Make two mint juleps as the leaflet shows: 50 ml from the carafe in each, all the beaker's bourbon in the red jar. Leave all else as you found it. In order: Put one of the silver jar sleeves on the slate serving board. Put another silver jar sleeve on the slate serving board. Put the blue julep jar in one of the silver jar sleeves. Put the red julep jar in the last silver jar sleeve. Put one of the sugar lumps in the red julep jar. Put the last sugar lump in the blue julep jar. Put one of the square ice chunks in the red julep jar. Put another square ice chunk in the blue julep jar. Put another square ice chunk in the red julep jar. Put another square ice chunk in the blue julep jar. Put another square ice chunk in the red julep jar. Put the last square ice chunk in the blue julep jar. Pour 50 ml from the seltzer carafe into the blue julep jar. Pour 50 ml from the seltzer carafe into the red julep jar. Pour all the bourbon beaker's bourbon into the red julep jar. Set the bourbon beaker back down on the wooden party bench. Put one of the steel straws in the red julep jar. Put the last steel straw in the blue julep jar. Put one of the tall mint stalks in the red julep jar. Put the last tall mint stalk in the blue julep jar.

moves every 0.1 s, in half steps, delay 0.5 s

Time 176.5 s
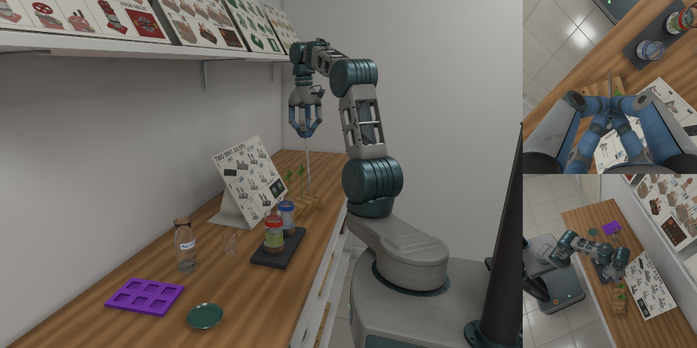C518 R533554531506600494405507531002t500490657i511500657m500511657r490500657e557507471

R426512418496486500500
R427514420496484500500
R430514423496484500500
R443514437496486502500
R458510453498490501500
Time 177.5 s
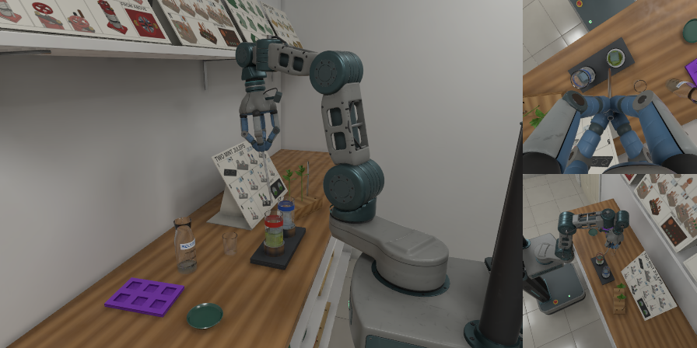C518 R497557492510599488401511509002t500490657i511500657m500511657r490500657e543504451

R503500497501506502500
R507500491503514503500
R512498482506524504500
R517498478508530503500e533494471
R518498475508534503500e537494469
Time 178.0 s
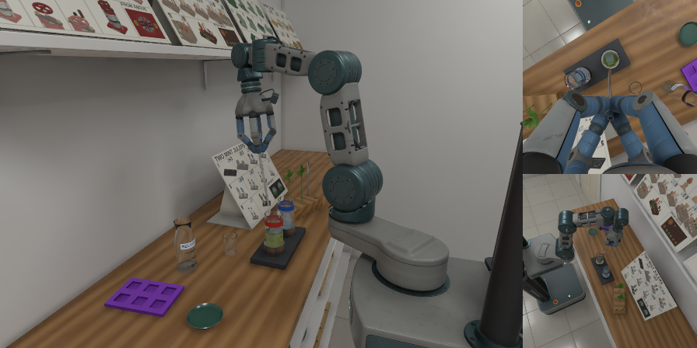C518 R496557491510599488401511509002t500490657i511500657m500511657r490500657e542504450

R520498476509536505500
R519498473509536505500
R517500473509536505500
R518502475509536505500
R518502475508536503500
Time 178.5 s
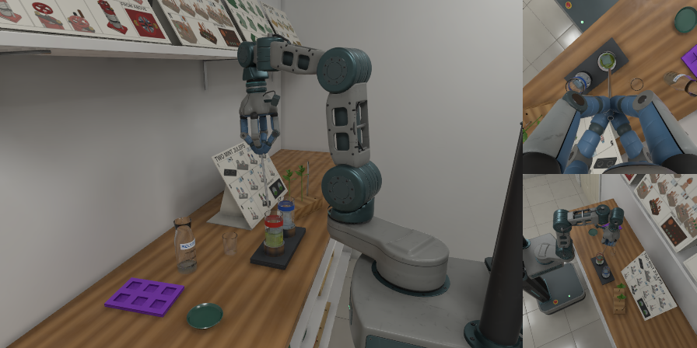C518 R500557487505600492405507531002t500490657i511500657m500511657r490500657e548502444

R516504476506532504500e540506472
R511508480506526504500e554506499
R506516493503518503500e568502543
R504522494499510503500e573496569
R505522491497504503500e553496554
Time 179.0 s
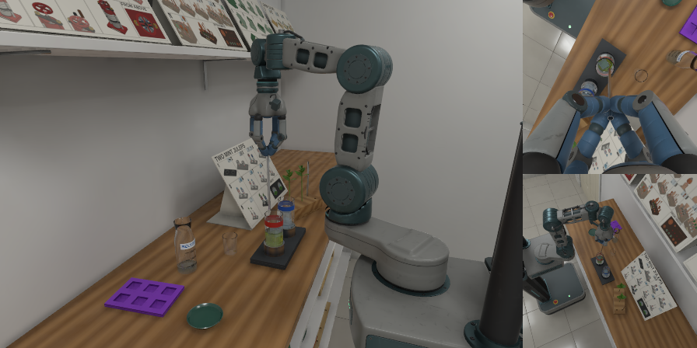C518 R504556480498600499420499560002t500490657i511500657m500511657r490500657e556502433

R500526485497500503500
R495542489
R496552495498500501500
R499552498500500500500
R498554496502500499500m501488494
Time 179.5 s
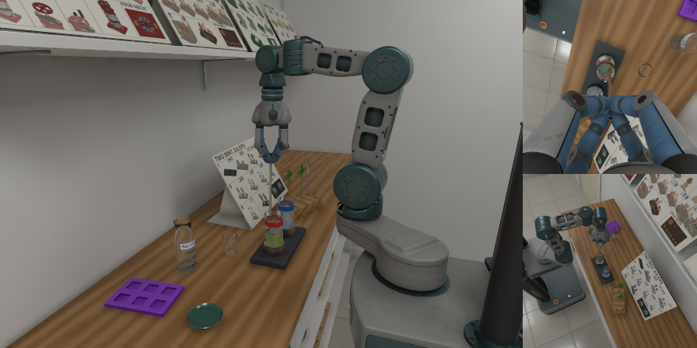C518 R506562477496600502430495572002t500490657i511500657m500511657r490500657e571503441

R496554495
R497556497502500499500
R498556496502500499500
R498552496502500499500
R499544498502498499500
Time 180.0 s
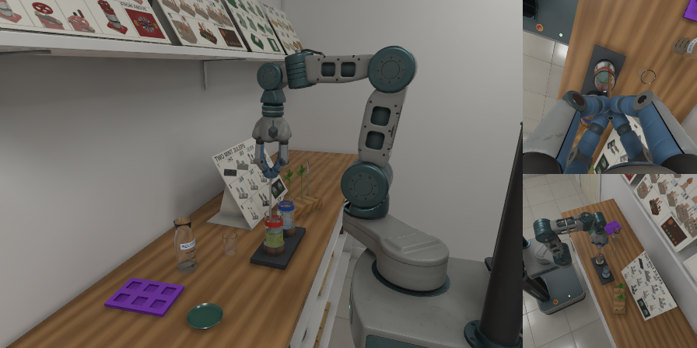C518 R505574475496600502430496571002t500490657i511500657m500511657r490500657e572503442

R499530498m501488494
Rm501488494
R500502500m501488494
Rm501488493
Rm501488493
